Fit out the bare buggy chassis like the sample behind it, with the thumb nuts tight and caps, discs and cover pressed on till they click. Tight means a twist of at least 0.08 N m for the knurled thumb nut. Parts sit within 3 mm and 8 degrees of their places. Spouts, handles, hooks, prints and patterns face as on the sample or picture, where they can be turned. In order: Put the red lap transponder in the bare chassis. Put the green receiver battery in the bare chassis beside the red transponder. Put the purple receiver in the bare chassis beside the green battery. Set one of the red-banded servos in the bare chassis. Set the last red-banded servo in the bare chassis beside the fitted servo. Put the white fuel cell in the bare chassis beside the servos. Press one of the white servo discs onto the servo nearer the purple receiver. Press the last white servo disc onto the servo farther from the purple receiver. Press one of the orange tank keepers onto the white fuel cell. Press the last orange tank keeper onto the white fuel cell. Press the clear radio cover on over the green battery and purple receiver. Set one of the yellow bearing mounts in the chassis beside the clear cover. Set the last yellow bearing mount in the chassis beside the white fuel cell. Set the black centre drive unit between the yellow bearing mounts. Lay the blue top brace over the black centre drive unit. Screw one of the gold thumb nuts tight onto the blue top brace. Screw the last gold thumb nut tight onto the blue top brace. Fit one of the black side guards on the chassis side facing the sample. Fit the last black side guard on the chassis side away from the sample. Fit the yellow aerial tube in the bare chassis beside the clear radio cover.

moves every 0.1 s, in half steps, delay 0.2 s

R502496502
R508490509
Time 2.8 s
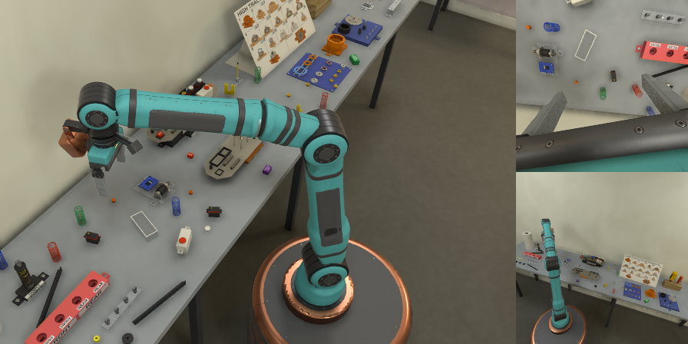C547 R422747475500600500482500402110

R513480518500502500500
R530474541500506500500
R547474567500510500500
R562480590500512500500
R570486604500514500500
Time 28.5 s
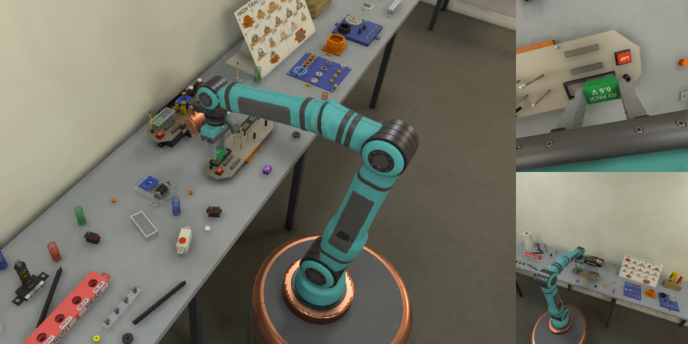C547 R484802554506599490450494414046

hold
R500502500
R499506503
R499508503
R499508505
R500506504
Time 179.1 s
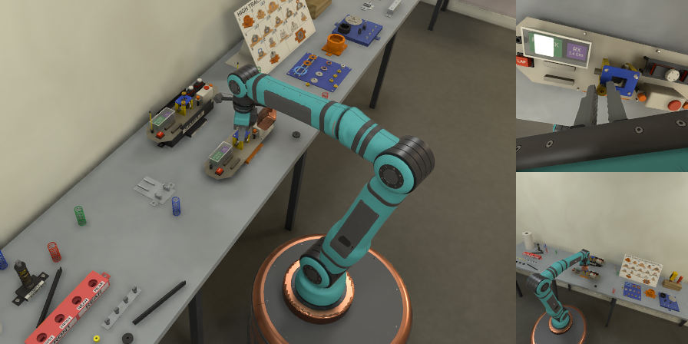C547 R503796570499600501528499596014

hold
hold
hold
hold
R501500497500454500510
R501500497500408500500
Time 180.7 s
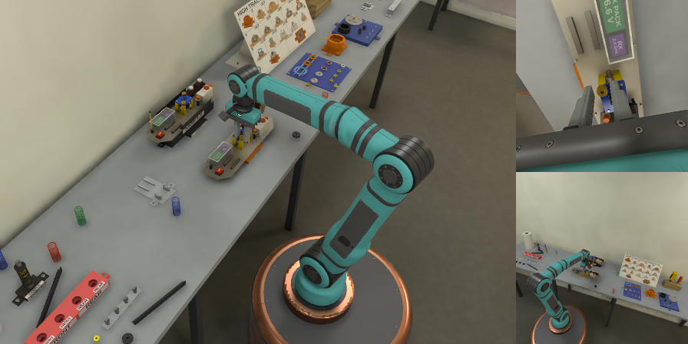C547 R503797569500600500403499524024

R502498500500356500500
R502498498500358500500
R503498499500358500500
R501498498500356500500
R501498499500356500500
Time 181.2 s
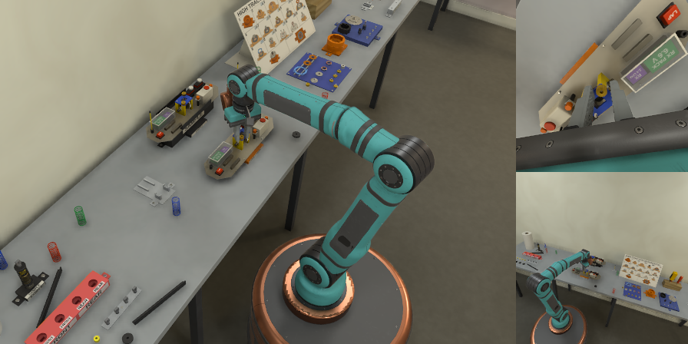C547 R503797569500600500430500429024

R502498499500356500500
R502498499500356500500
R502498500500356500500
R502498500500358500500
R502498501500358500500
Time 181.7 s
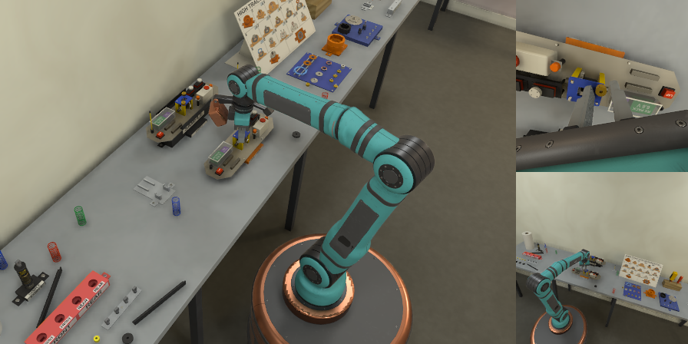C547 R503797569500600500516500401024

R503498499500358500500
R501498498500356500500
R502498499500356500500
R502498499500356500500
R502498499500356500500
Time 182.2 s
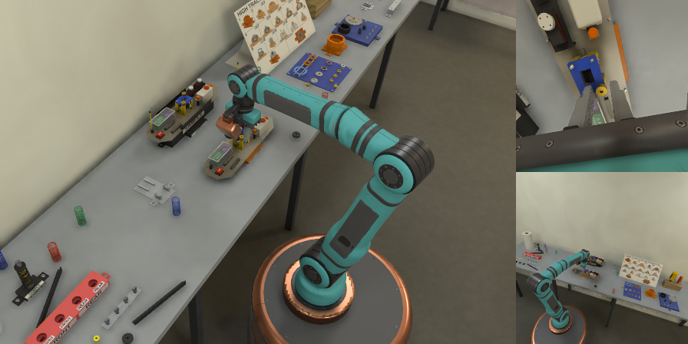C547 R503797569499600500593501463024

R502498500502364500500
R500498500502402500500
hold
hold
R503498499500496500486
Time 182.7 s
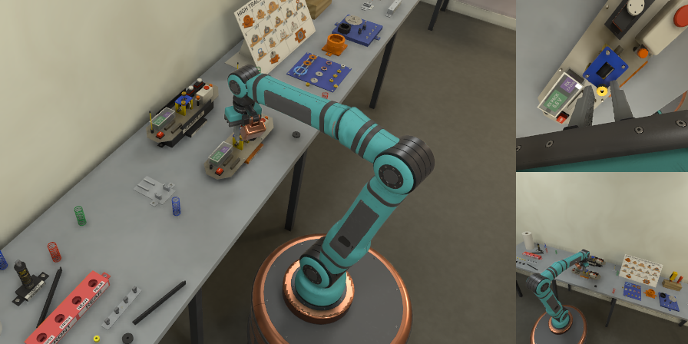C547 R503797569499600500586501550024

hold
R502498497
hold
R502498497500508500495
R502498497498546499500
R502498497498590499500
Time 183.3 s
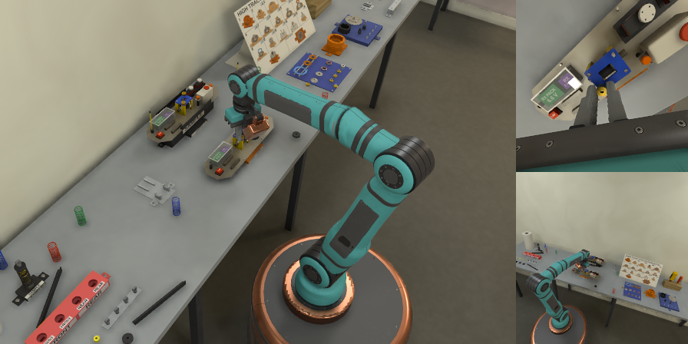C547 R503797570499600501584500554014

R502498496498624499500
R503498497499638502500
R503498496500644502500
R502498496500644502500
R503498497498646500500
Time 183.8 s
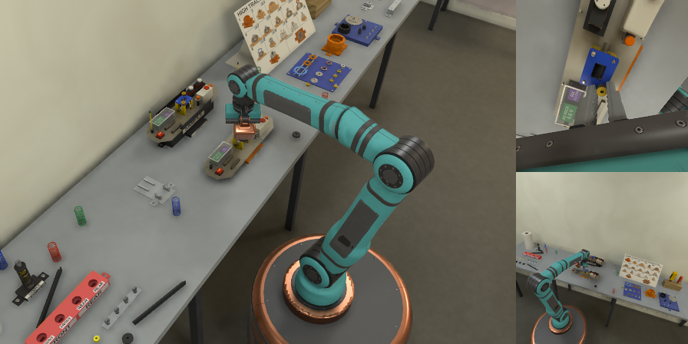C547 R503797570500600501599500487014

R503498496498644501500
R502498496498646501500
R503498497499644502500
R502498497499646502500
R503498497499644502500
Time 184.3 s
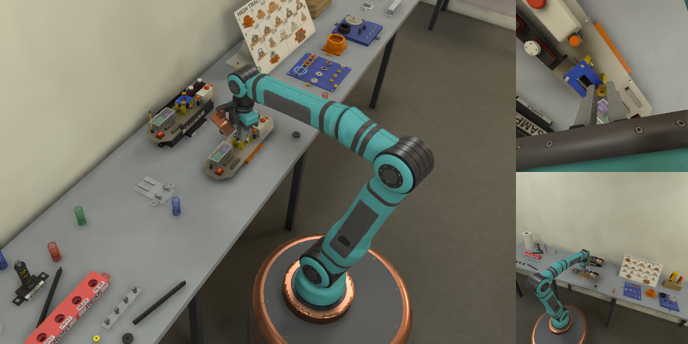C547 R503797570500600500539500408014

R502496496500646500500
R504496496500644500500
R503496497498646501500
R502496496498646501500
R503496497499646501500
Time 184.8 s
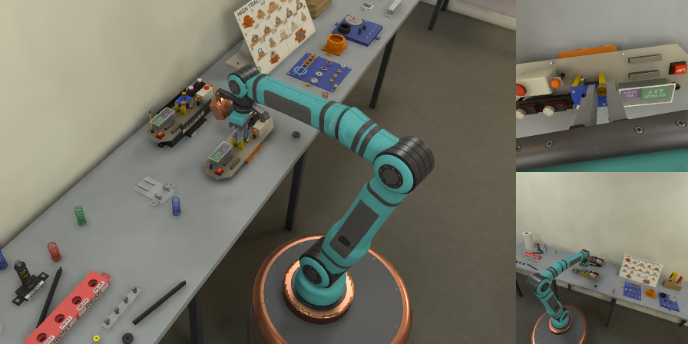C547 R503797570499600501433500426014

R502496497500644500500
R503496497498644499500
R503496497498644500500
R502496496498646500500
R504496497498646500500
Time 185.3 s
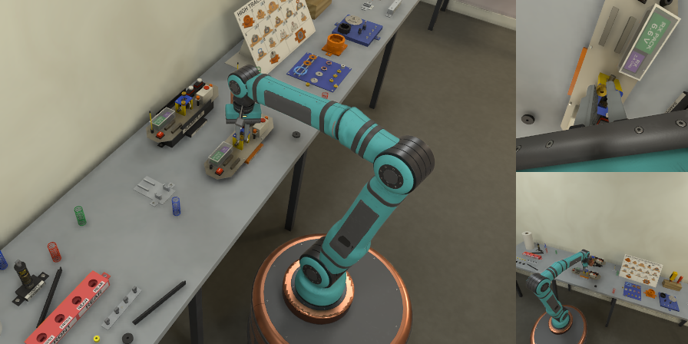C547 R503797570499600501400499510014

R503496497498646501500
R502496496498644501500
R503496497500644500500
R502496497498644499500
R503496497498646499500
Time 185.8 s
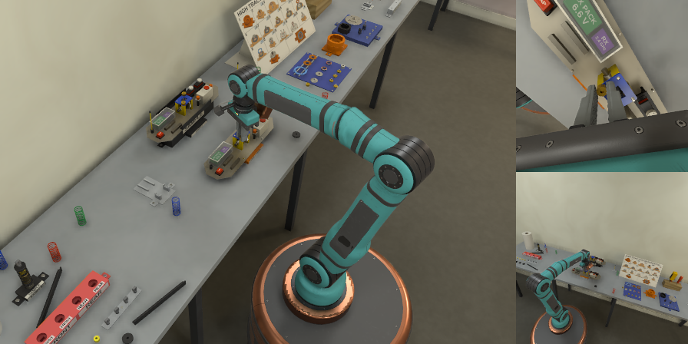C547 R503797570499600501458499591014

R503496496498638500500
R502496496498600500500
hold
R503496497
hold
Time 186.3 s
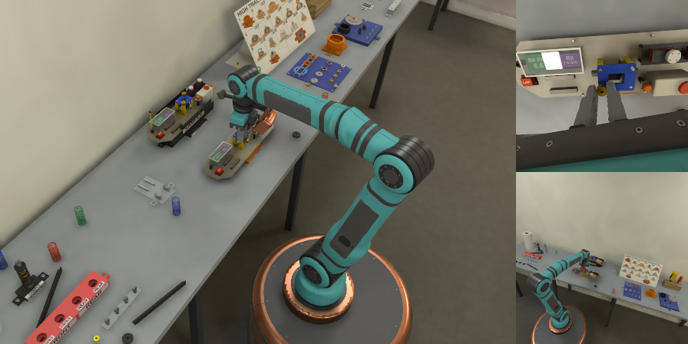C547 R503797570500600501547500588014

hold
R503496496500502500500
hold
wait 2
R502496496500454500510
R502496496500408500500
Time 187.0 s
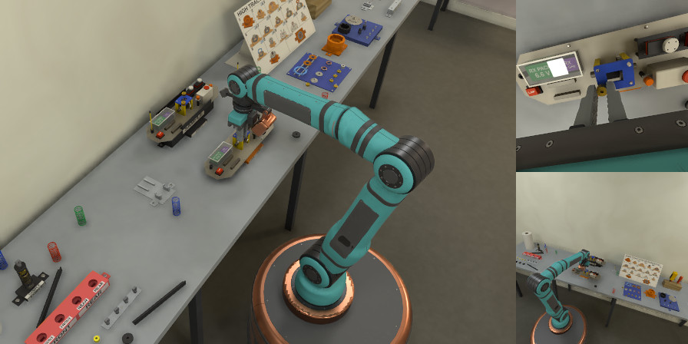C547 R503797570500600501550500587014

R503496496500372500500
R502498499500362500500
R502498500500358500500
R502498500500356500500
R502498499502356501500
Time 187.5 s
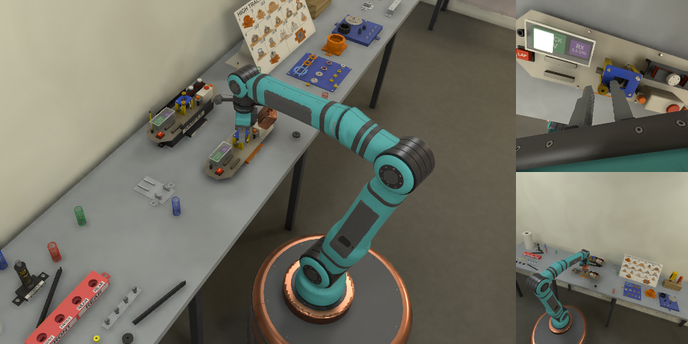C547 R503796569499600500481500598024

R501498498502356501500
R501498498503358500500
R502498499502358499500
R502498499502356499500
R502498500500356500500
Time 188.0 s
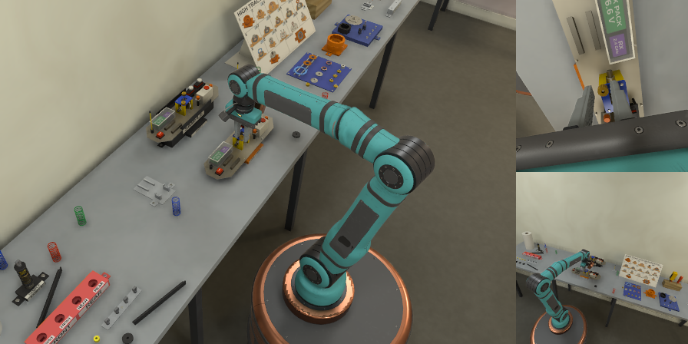C547 R503796569499600500406499534024

R502498500500356500500
R502498500500358500500
R503498499500358500500
R501498498500356500500
R501498499500356500500
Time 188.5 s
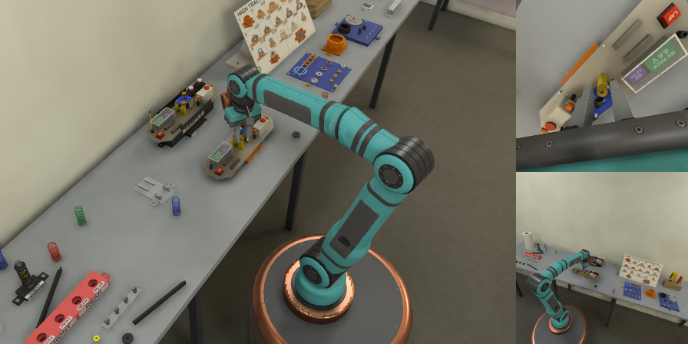C547 R503796569500600500430500429024

R502498499500356500500
R502498499500356500500
R502498500500356500500
R502498500500358500500
R502498499500358500500
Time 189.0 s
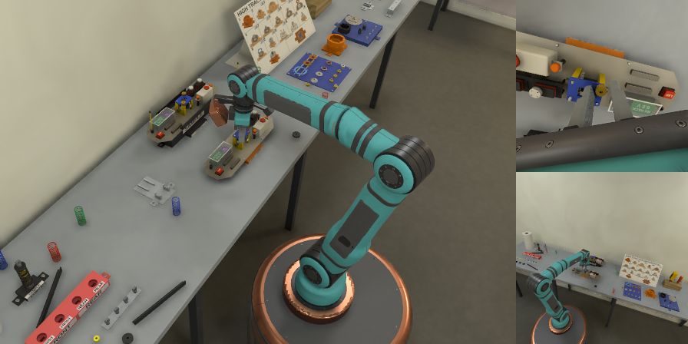C547 R503796569500600500516500401024

R503498499500358500500
R501498498500356500500
R502498499500356500500
R502498499500356500500
R502498499500356500500
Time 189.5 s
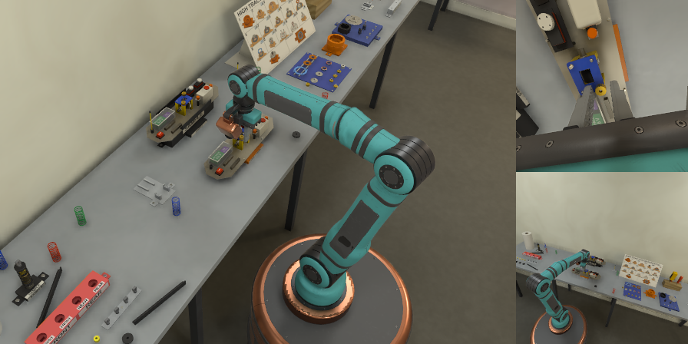C547 R503796569499600500593501463024

R502498500502364500500
R500498500502404500500
R501498498501448498500
hold
R503498499500494500486
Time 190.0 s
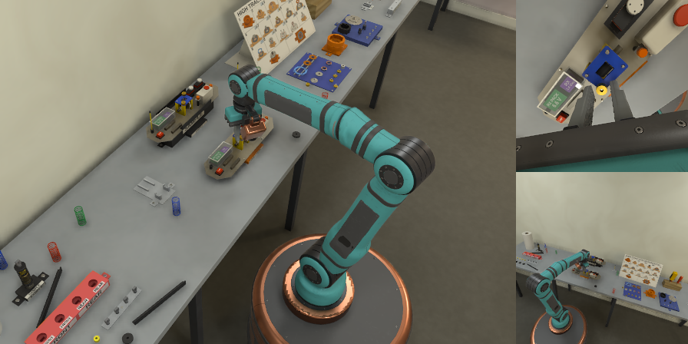C547 R503796569499600500587501550024

hold
hold
hold
R501498498500508500500
R501498498500546500495
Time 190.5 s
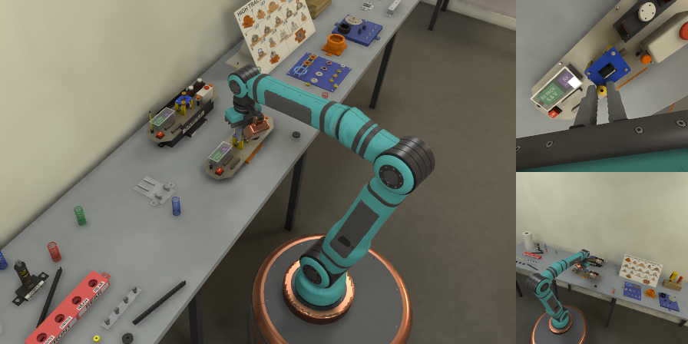C547 R503796569499600500584501554015

R501498498500590500500
R501498498500624500500
R503498499500638500500
R502498500498642502500
R502498500498644502500
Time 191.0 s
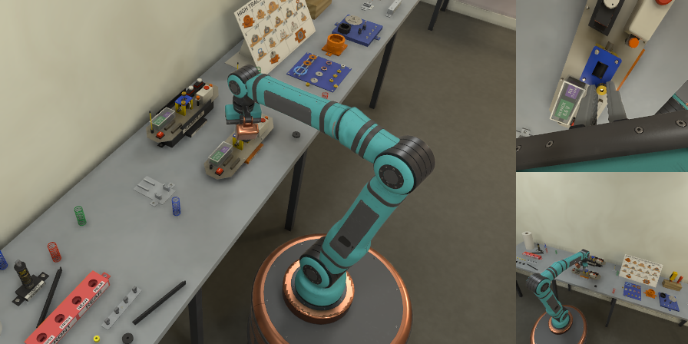C547 R503796569500600501600500496014

R504498499498644500500
R504498498500644500500
R504498499500642500500
R504498498500642500500
R505498498500644500500
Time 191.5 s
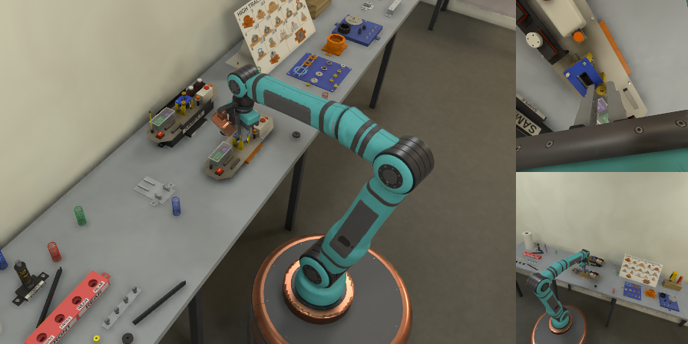C547 R503796569499600500548501412014

R505498497500644500500
R504498496500644500500
R506498497498644500500
R505498496498644501500
R504498495497644499500
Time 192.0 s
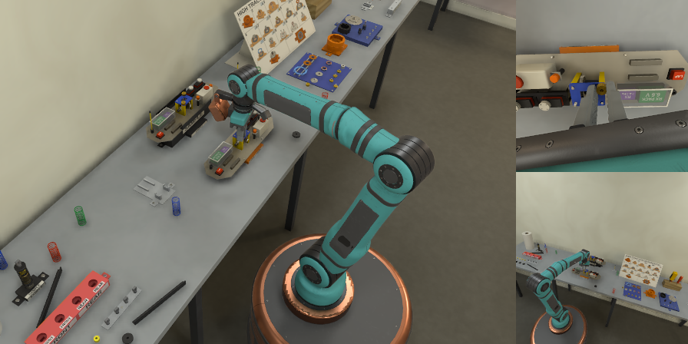C547 R503797570499600501449500414014

R504498496499642499500
R503498495498642499500
R504498495498642499500
R503498495498644500500
R502498494498644500500
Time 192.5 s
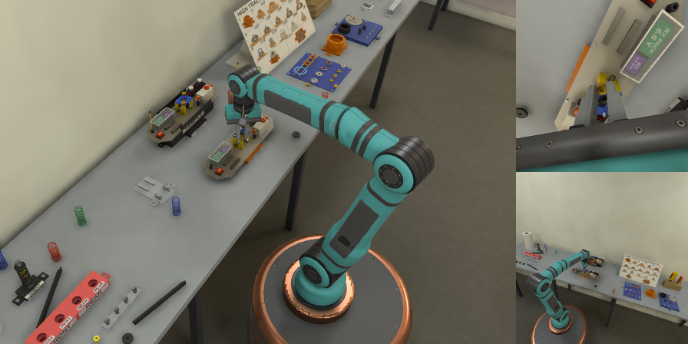C547 R503797570499600501400499500014

R503498493498644500500
R502498495498644501500
R501498494498644501500
R501498496499644501500
R500498496499642502500
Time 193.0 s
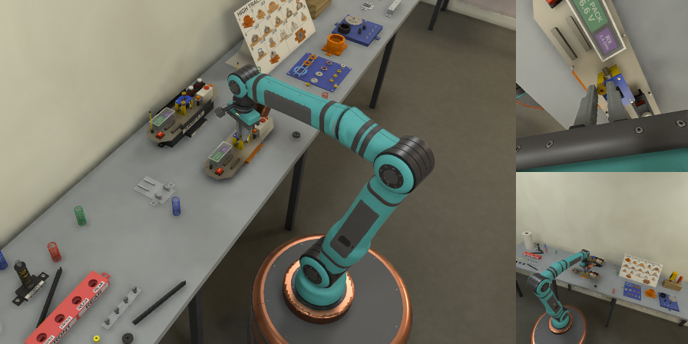C547 R503797570500600501449499586014

R501498496499642502500
R500498496498636502500
R500498496498598502500
hold
hold
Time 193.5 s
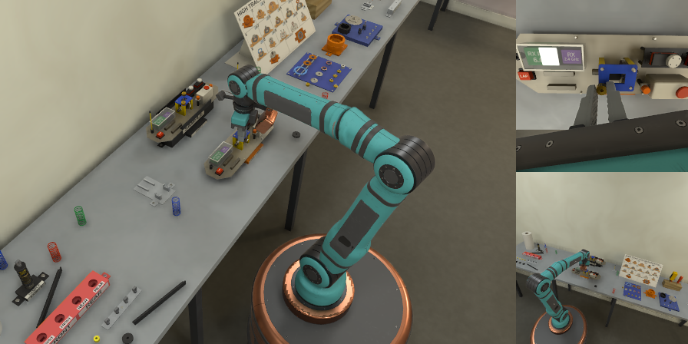C547 R503797569500600501542499591014

hold
hold
hold
R501496497500454500510
R501496497500408500500
R501496497500372500500
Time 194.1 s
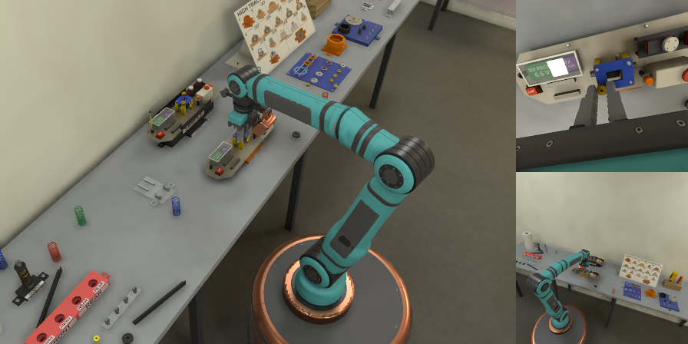C547 R503797569500600501545499589014

R501498497500360500500
R500498498500354500500
R500498496500354500500
R501498498500354500500
R501498498500356500500
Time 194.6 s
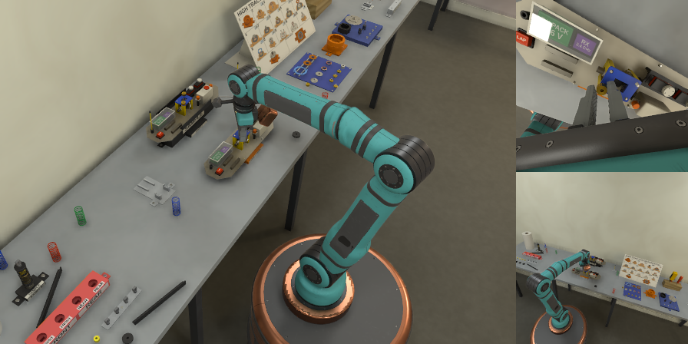C547 R503797569500600500462499593024

R501498498500356500500
R502498499500356500500
R502498499501356502500
R502498500500358502500
R502498500502358500500
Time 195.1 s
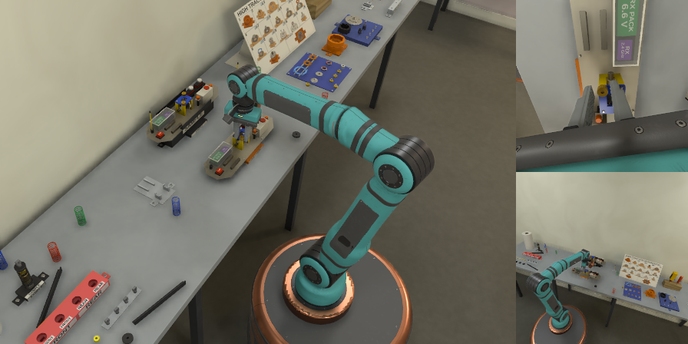C547 R503797569500600500401500514024

R502498498502358500500
R503498499502356501500
R503498499500356500500
R503496500500356500500
R502498499500356500500
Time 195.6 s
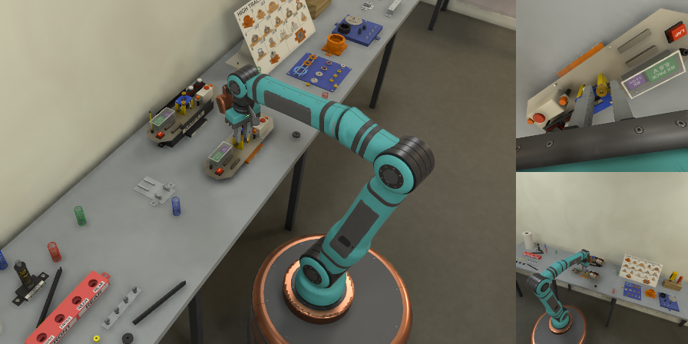C547 R503797569499600501437500422024

R502498499500356500500
R502498500500356500500
R502498500500358500500
R502498499500358500500
R501498498500358500500
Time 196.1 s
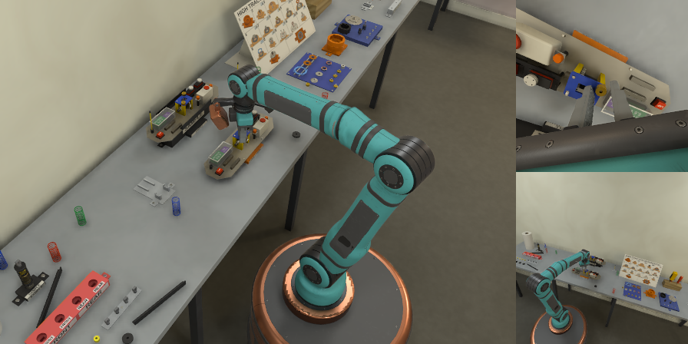C547 R503797569499600500545500411024

R501498498501356498500
R502498499502356499500
R502498499502356499500
R502498499500356500500
R502498500500364500500
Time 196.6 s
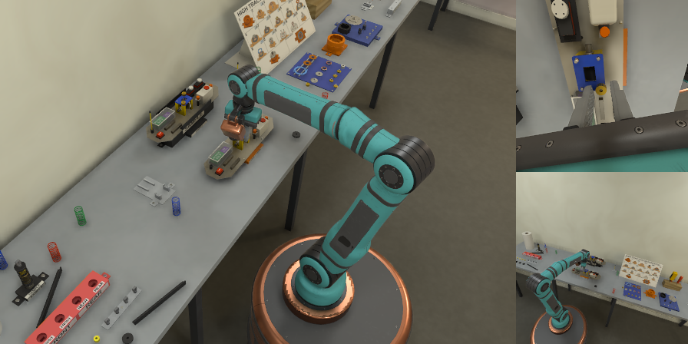C547 R503797569500600501598500483024

R502498500500404500500
R502498501500448500500
R501498498
R501498498500494500486
hold
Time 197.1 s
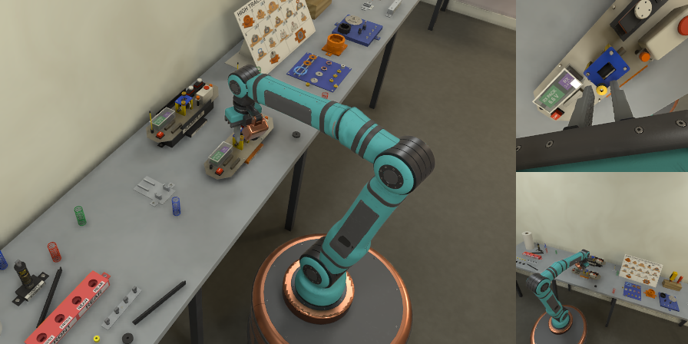C547 R503797569499600500585501553024

hold
hold
R501498498500508500500
R501498498500546500495
R501498498500590500500
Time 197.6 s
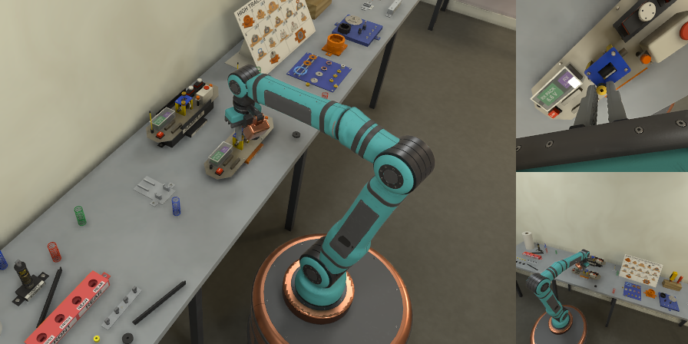C547 R503797569499600500586500552014

R501498498500624500500
R503498499499638502500
R502498498500642502500
R502498500500644502500
R504498499498644500500
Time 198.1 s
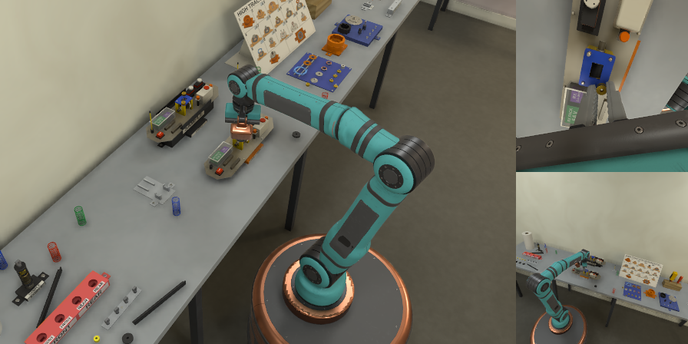C547 R503797569499600501594501466014

R504498498498644501500
R504498499498642501500
R504498498500642500500
R505498498500644500500
R505498497500644500500
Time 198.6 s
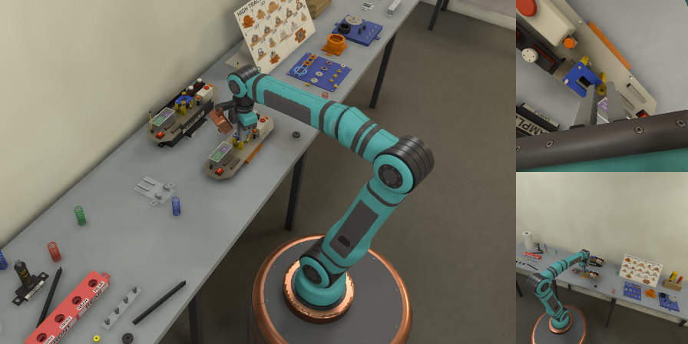C547 R503797569499600500529500404014

R504498496498644500500
R505498495498644500500
R505498496497644499500
R504498495499644498500
R504496496499642499500
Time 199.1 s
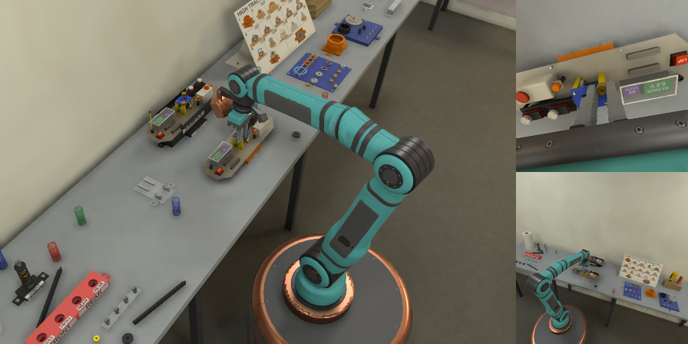C547 R503797570499600501432499427014

R503496495498642499500
R504496495497642501500
R503496495498644502500
R502496494498644500500
R503496495498644500500
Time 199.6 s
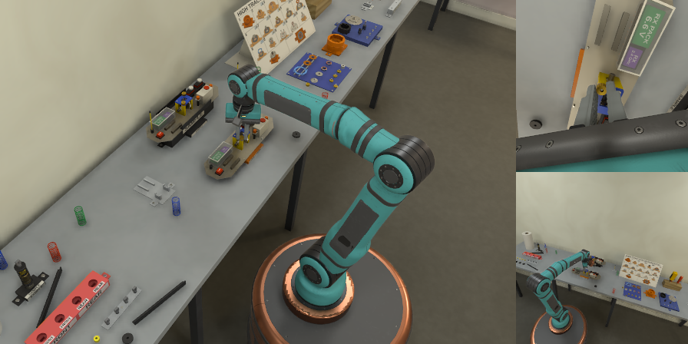C547 R503797570499600501402499520014

R502496495498644501500
R501496494498644501500
R501496496497644500500
R500496496497642501500
R501496496497642501500
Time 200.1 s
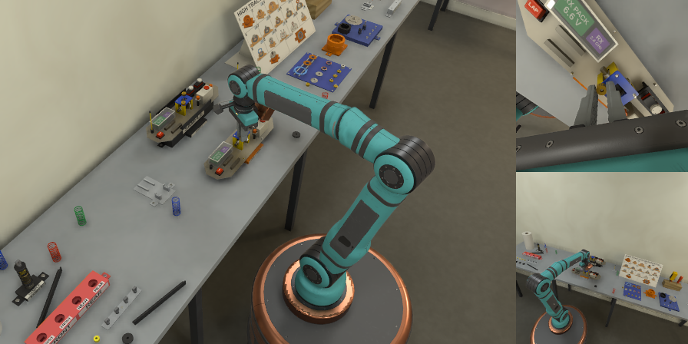C547 R503797570500600501468499595014

R500496496498636502500
R500496496498598502500
hold
R501496497
hold
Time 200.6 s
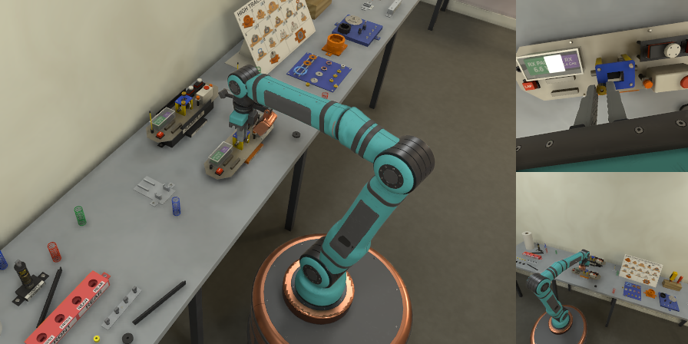C547 R503797569500600501548500588014

R501496497500502500500
hold
hold
hold
R501496497500452500510
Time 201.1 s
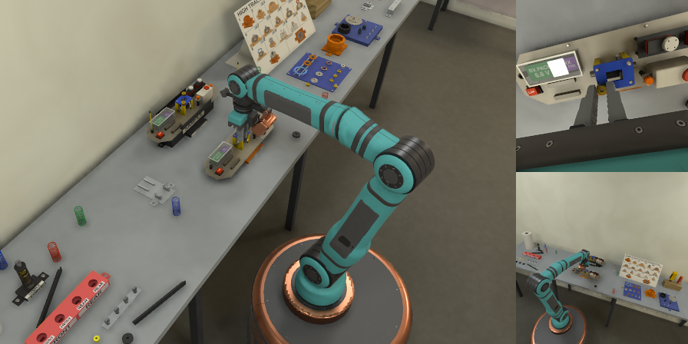C547 R503797569500600500550500586014

R501496497500408500500
R502498499500372500500
R502498499500362500500
R502498500500360500500
R502498498500360500500
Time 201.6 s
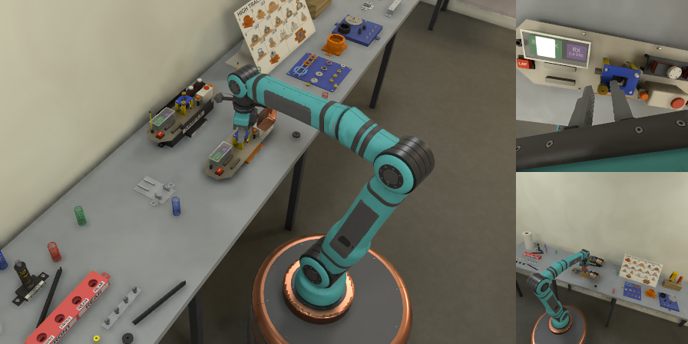C547 R503797569500600500492500600024

R502498499502358501500
R501498498502358501500
R501498498502358501500
R502498499500360500500
R502498499500360500500
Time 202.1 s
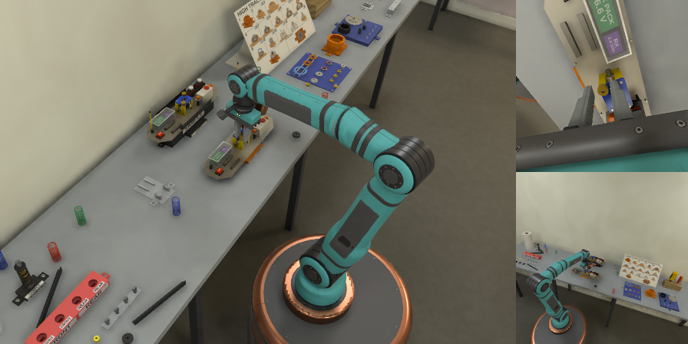C547 R503796569499600500407499536024

R502498499502358499500
R502498500502358500500
R502498500502358500500
R503498499500360500500
R503498499500360500500
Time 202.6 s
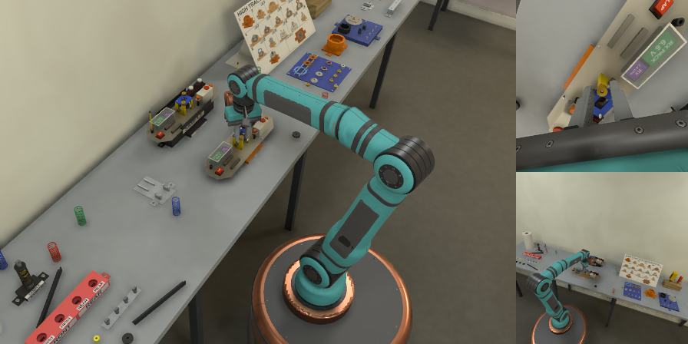C547 R503796569500600501415500448024

R501498499500358500500
R502498499500358500500
R502498499500358500500
R502498500500360500500
R502498500500360500500
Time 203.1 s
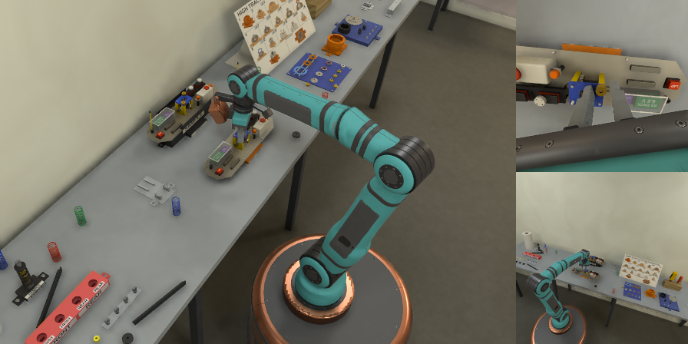C547 R503796569500600500500500400024

R502498500500360500500
R503498499500358500500
R501498498500366500500
R501498499500404500500
R502498499500448500500
